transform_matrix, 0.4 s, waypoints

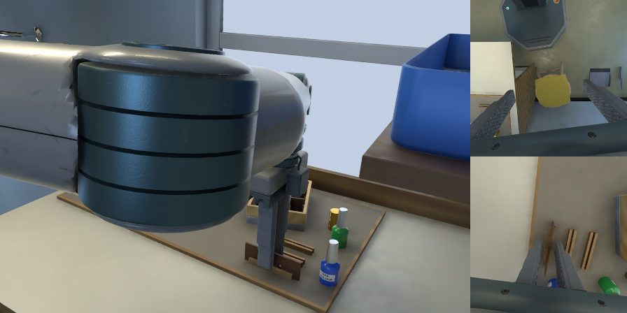R 422 -649 37, 0 0 -100, 98 -18 0, 24. L 355 72 325, 0 0 -100, 0 100 0, 128. Base. Camera -109 -792 419, 87 34 -36, 38 -92 3
right matrix: 0.175 0.985 -0.003 0.422 0.985 -0.175 -0.003 -0.649 -0.003 -0.002 -1.000 0.037; gripper: 0.024
left matrix: -1.000 -0.001 -0.003 0.355 -0.001 1.000 0.002 0.072 0.003 0.002 -1.000 0.325; gripper: 0.128
base: 0.000 0.000 0.000

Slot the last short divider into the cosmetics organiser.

right matrix: 0.175 0.985 -0.001 0.422 0.985 -0.175 -0.003 -0.649 -0.003 0.000 -1.000 0.035; gripper: 0.000
left matrix: -1.000 -0.001 -0.002 0.355 -0.001 1.000 0.001 0.072 0.002 0.001 -1.000 0.325
